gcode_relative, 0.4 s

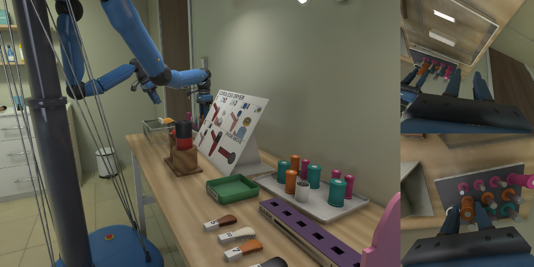R 595 -113 110, -1 1 -100, 26 97 1, 37. L 444 119 193, 42 -11 -90, 12 99 -7, 30. Base. Camera -318 -1098 377, 64 72 -26, 74 -67 -3

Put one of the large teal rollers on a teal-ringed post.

T1 G91 G1 X-4.8 Y3.8 Z31.7 A0.0 B-0.5 C0.0 S36.9
